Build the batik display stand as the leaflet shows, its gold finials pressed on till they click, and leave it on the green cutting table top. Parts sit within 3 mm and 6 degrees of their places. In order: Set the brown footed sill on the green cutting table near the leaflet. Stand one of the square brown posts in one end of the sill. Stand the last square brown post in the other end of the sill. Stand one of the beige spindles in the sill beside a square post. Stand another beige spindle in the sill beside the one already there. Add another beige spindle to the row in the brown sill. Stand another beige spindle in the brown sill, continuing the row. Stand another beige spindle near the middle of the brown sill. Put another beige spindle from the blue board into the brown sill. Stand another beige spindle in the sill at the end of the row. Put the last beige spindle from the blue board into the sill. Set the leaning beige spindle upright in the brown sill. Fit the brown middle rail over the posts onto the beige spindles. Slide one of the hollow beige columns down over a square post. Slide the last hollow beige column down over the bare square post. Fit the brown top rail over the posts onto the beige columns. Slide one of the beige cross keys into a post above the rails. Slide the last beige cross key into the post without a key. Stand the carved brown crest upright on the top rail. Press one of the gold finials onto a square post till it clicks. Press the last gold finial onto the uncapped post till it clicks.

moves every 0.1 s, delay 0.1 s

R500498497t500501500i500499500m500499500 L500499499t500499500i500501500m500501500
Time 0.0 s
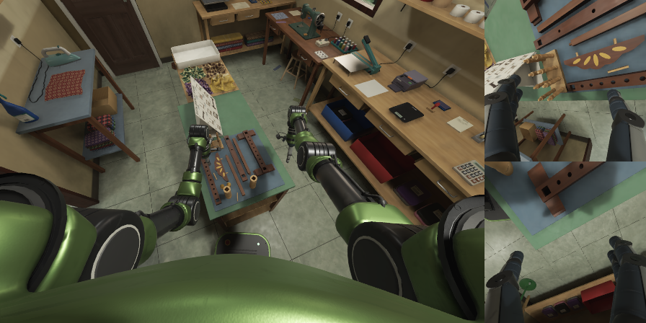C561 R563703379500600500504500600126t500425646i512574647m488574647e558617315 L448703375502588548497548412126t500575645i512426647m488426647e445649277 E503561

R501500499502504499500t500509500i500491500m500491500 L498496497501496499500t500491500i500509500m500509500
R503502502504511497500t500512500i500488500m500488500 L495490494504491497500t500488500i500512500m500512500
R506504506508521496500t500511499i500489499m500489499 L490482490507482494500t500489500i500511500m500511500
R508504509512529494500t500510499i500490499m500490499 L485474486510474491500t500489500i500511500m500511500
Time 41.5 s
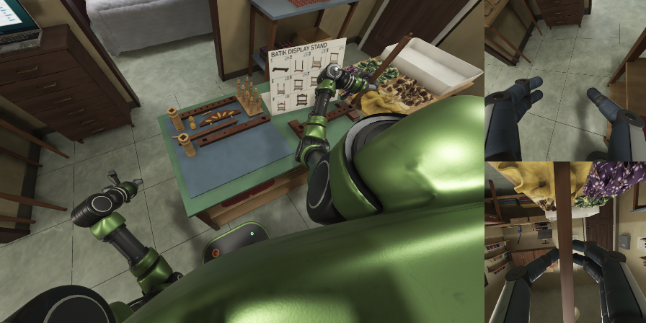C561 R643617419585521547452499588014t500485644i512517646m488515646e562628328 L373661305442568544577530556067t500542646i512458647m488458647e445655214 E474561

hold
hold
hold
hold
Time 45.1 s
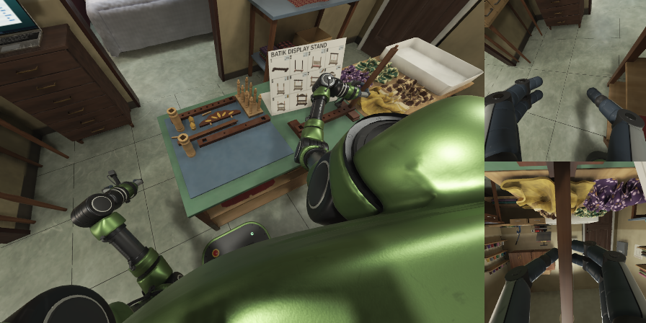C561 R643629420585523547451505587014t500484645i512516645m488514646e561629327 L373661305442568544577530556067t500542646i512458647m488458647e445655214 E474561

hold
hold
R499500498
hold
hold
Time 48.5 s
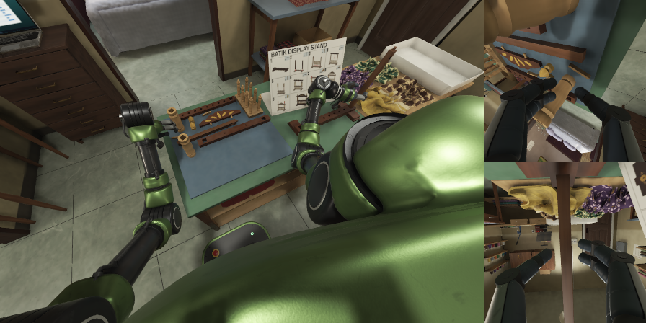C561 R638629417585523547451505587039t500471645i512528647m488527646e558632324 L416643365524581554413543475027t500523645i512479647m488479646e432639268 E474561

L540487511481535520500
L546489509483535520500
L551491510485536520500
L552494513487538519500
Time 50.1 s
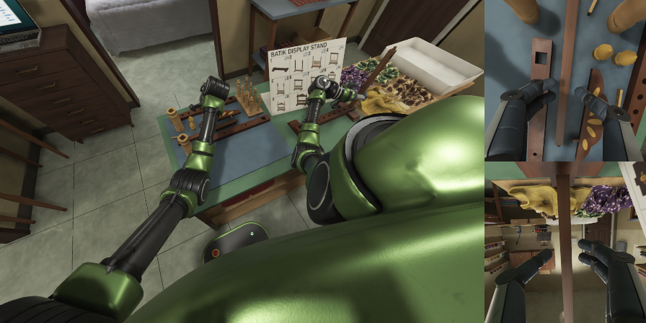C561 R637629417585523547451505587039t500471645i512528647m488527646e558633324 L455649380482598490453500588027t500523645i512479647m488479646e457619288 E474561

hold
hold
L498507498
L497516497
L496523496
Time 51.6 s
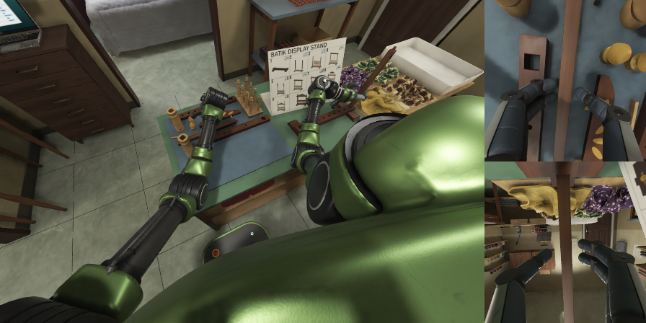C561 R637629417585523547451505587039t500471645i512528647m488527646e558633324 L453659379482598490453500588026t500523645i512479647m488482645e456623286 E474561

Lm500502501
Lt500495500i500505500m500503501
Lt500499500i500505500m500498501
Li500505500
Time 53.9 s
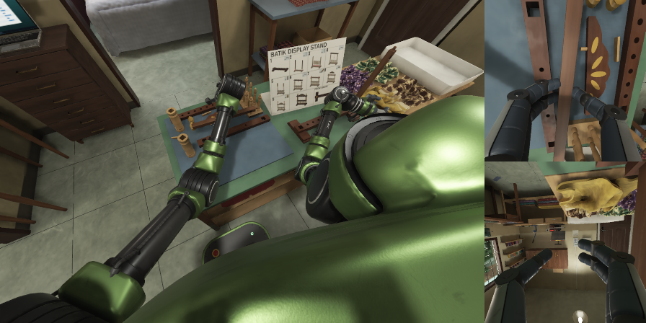C561 R656630392591522534464504593039t500471645i512528647m488527646e563639313 L478642388489599510470487595014t500517644i512486646m488486646e465617288 E474561

R554498475500511500500 L569465506520517470500
R541498481500509500500 L568464501519516466500
R524499488 L568463496516511463500
R511498494 L568463492512505461500
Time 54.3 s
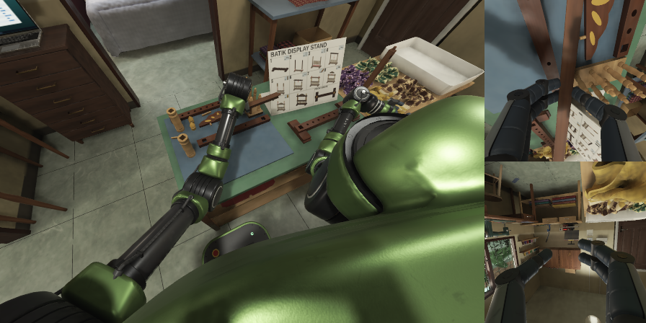C561 R675629383595523521477505597039t500471645i512528647m488527646e573633316 L502631392521593530481474595014t500517644i512486646m488486646e467620285 E474561

L569464489506498459500
L570467486501494458500
L572471485498493459500
L574474485497495462500t500480491i500518492m500518493
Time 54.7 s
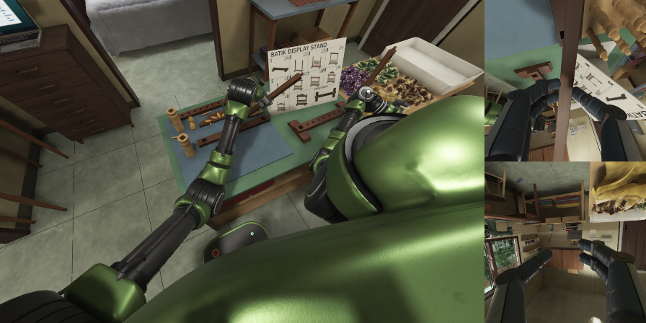C561 R678629382596523519479505598039t500471645i512528647m488527646e575632317 L525619390559571539470474592014t500517644i512485646m488486646e469624281 E474561

L575478486498497465500
L575482486499500467500
L571490485501501470500
L564498486501501474500
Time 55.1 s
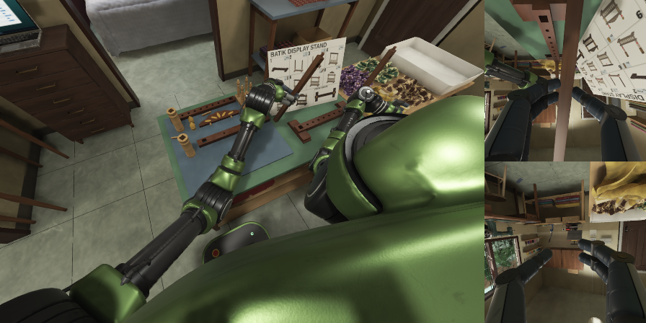C561 R678629382595523519479505598039t500471645i512528647m488527646e575632317 L550611387581543541459491591014t500517644i512486646m488486646e475624278 E474561

L545509489501500481500
L525516493
L509515496
L502508497500500498500
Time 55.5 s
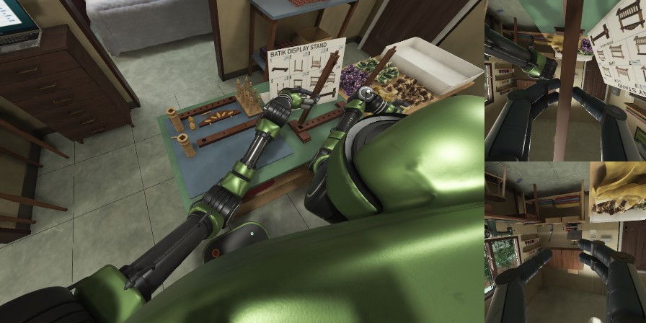C561 R678629382595523519479505598039t500471645i512528647m488527646e574632317 L568612384589522541458500591014t500517644i512486646m488486646e480624275 E474561

L499502498
hold
hold
hold
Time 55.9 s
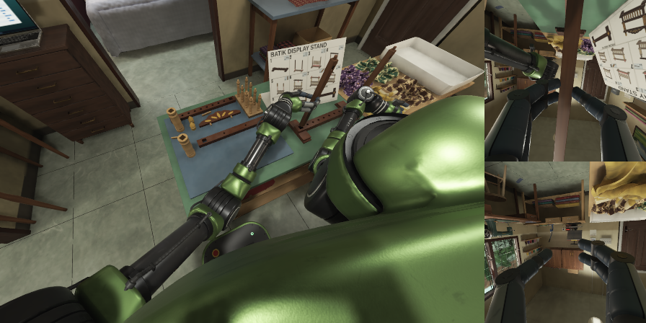C561 R678629382595523519479505598039t500471645i512528647m488527646e575632317 L568615383589521540459501591014t500517644i512486646m488486646e480625274 E474561

hold
hold
L498499499
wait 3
L499501498
L499503497501500499500
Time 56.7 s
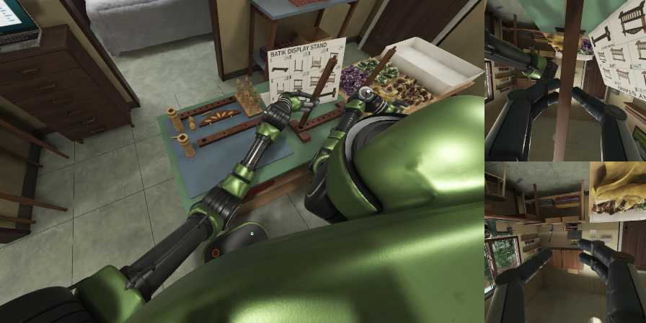C561 R678629382595523519479505598039t500471645i512528647m488527646e575632317 L568615384589521540458501591014t500517644i512486646m488486646e480625274 E474561

L498504497501500498500
L498505497501501498500
L498502498501501498500
L499501498t500480492i500519491m500518492
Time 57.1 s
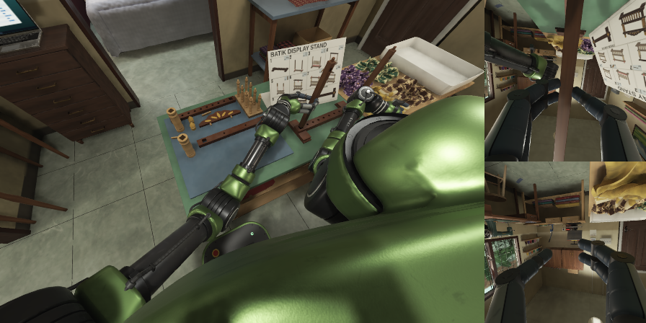C561 R678629382595523519479505598039t500471645i512528647m488527646e575632317 L568616383590519540459501591014t500517644i512486646m488486646e479626273 E474561

hold
hold
hold
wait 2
L500501499
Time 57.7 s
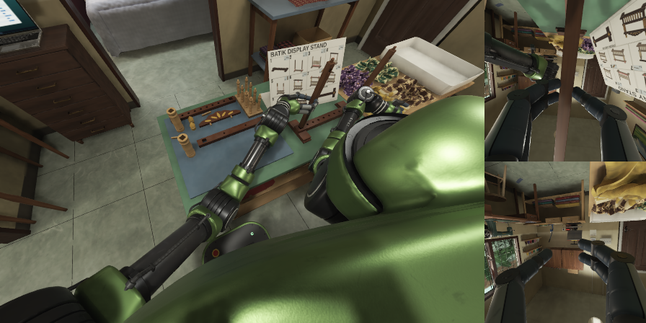C561 R678629382595523519479505598039t500471645i512528647m488527646e575632317 L568617383590518540459501591014t500517645i512486646m488486646e479626273 E474561

L500502499
L500504499
L500504498
L500504498
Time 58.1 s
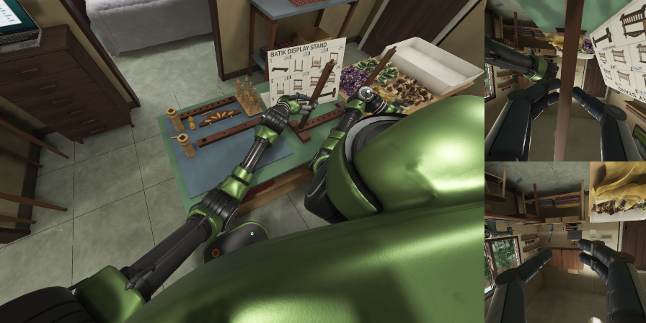C561 R678629382595523519479505598039t500471645i512528647m488527646e575632317 L568618383590518540459501591014t500517645i512486646m488486646e479626273 E474561

L500504498
L499505498
L499505498
L499506498
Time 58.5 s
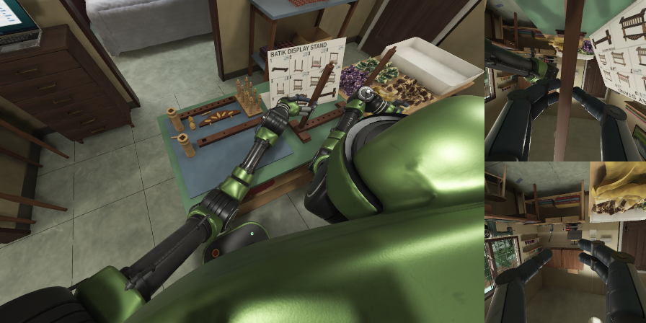C561 R678629382595523519479505598039t500471645i512528647m488527646e575632317 L568620383590518540459501591014t500517645i512486646m488486646e479626273 E474561

L499505499
L499506499
L499505499
L499506498
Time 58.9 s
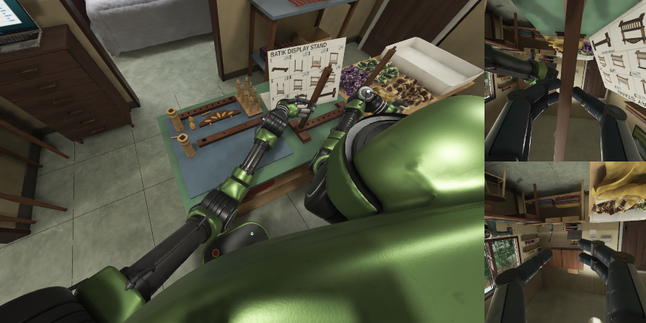C561 R678629382595523519479505598039t500471645i512528647m488527646e575632317 L568622383590518540459501591014t500517645i512486646m488486646e479627273 E474561

L499505498
L499505498
L499505498501500500500
L499505498
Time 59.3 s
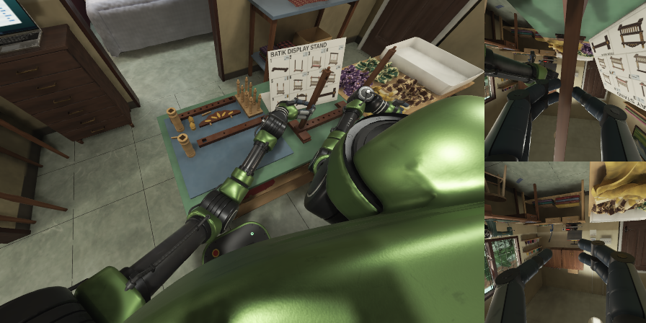C561 R678629382595523519479505598039t500471645i512528647m488527646e575632317 L568624383590518540459501591014t500517645i512486646m488486646e478627272 E474561

L500505498
L500502499
hold
hold
R492493504503494503500t500497500i500503500m500503501 L499500498t500485494i500514494m500514495
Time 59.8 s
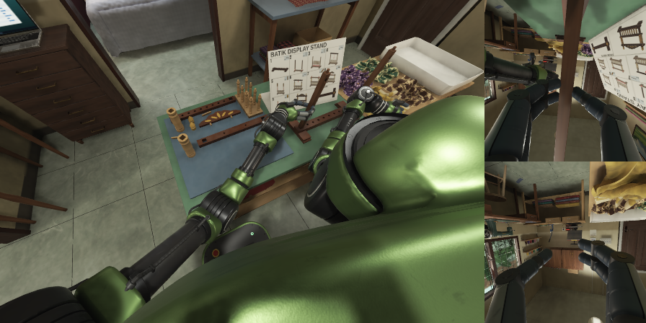C561 R678629382595523519479505598039t500471645i512528647m488527646e575632317 L568625383590518540459500591014t500517645i512486646m488486646e478628272 E474561

R482486510505487506500 L498500498t500495498i500505498m500505498
R468475518509477511500 Lt500501500i500499500m500499500
R456467523511469514500m500501500 L495499497t500502500i500498500m500498500
R447460528512463515500 L487498493t500503500i500497500m500497500
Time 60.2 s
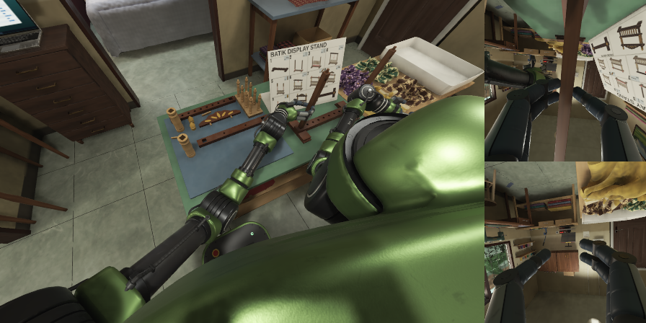C561 R673626385591527531468499595044t500469645i512530647m488530647e572635314 L567625383590518540459500591016t500519645i512485646m488485646e478628272 E474561

R441456530512461514500 L476493488501499499500t500504500i500496500m500496500
R439455530512462513500 L462484480504498499500t500510500i500489500m500489500
R438455530511463512500 L452474473508496497500t500507500
R437455529510465510500 L446463467511495496500t500505500
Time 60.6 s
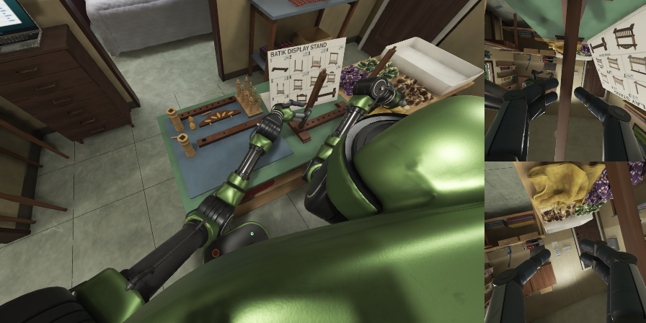C561 R655614396565534568435479573044t500469645i512530647m488530647e569639310 L561624380590517541458499591027t500524645i512480646m488480646e474632268 E474561

R437455529509468509500 L445454464513495494500
R437455528507472507500 L447447463515496492500
R436456528505476506500 L448444462516496491500i500499500
R435456528502480503500 L450443462516496491500
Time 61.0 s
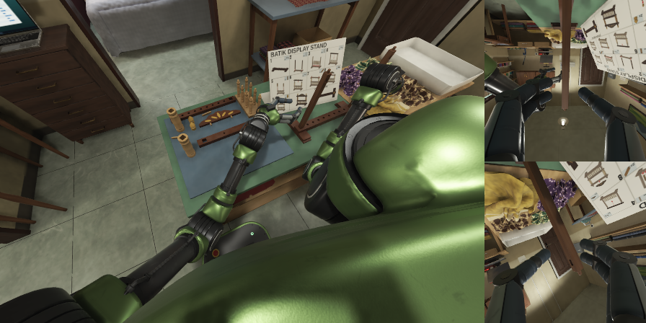C561 R634599406533531589416465543045t500469645i512530647m488530647e570638312 L544611370588507548453490588039t500529645i512473646m488473646e465642258 E474561

R434457528500484502500 L450442462516496491500
R433458528496489500500 L451442462515496491500
R431460528492493498500 L453444463515497491500
R428466528487497495500 L460451468513497493500
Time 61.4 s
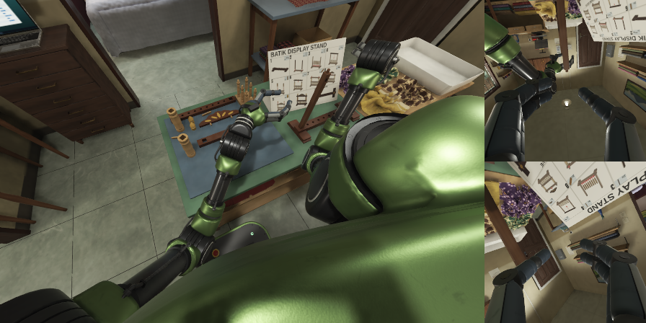C561 R612586416514531594411463525045t500469645i512530647m488530647e568632322 L528592357585490551448479583039t500529645i512472646m488473646e458648249 E474561

R425475527482498492500 L469462475510498494500
R422491521477497489500 L481477484506498496500
R421506514474494487500 L491488492
R423521505472489487500
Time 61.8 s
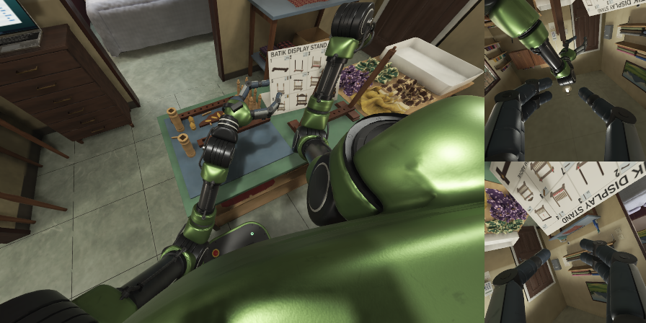C561 R588577424514546588407475528045t500469645i512530647m488530647e556621337 L517578349583478552444474578039t500529645i512472646m488473646e455650244 E474561

R426531498471484487500
R429538492471477488500
R432541489472472490500
R435543487473467492500
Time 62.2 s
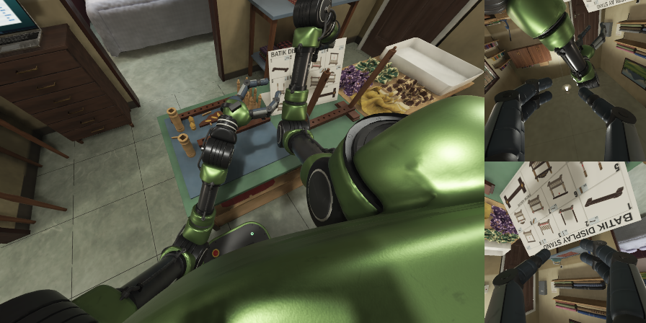C561 R564587425510570571402497517045t500469645i512530647m488530647e541618340 L517577348582477552443473578039t500529645i512472646m488473646e455650244 E474561

R438544487475465493500
R442543487477462494500
R445543487480460495500
R450542488482459495500
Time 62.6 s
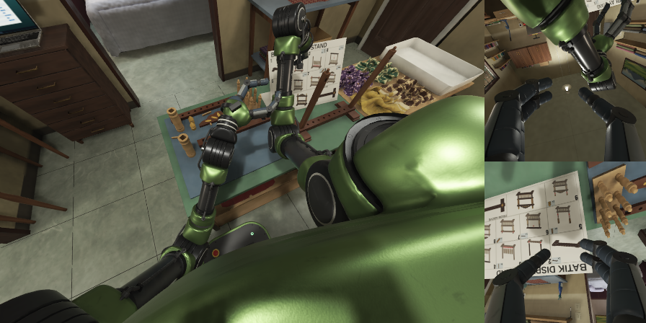C561 R543602420495588548402506479045t500469645i512530647m488530647e534622337 L517577348582477552443473578039t500529645i512472646m488473646e455650244 E474561

R454543489484458496500
R461542491486459495500
R468541494488461495500
R477537497492470496500
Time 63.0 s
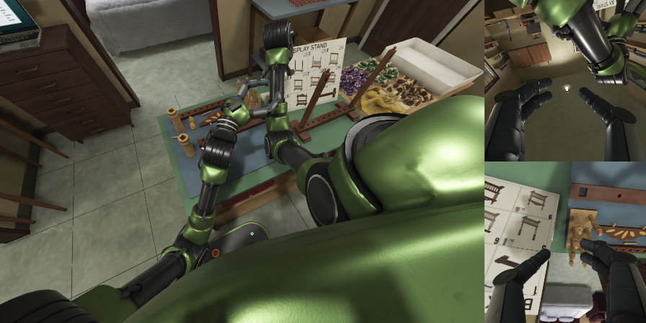C561 R527616417483596524423503436045t500469645i512530647m488530647e532626333 L517577348582477552443473578039t500529645i512472646m488473646e455650244 E474561

R486531500495480497500
R493520500498489498500
hold
R499502499
